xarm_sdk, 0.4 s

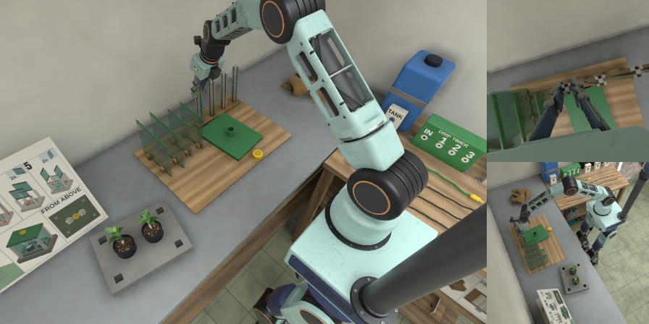R 720 -120 183, 37 0 -93, 0 -100 -1, 19. Base. Camera 35 426 869, 39 -48 -78, -73 -69 6
arm.set_servo_cartesian([719.9, -120.2, 183.0, -179.7, -21.6, -0.3])
arm.set_gripper_position(120)
base.move(0.0, 0.0, 0.0)

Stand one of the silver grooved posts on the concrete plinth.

arm.set_servo_cartesian([719.9, -120.2, 194.0, -179.7, -21.6, -0.3])
arm.set_gripper_position(41)
base.move(-0.1, 0.2, 0.0)
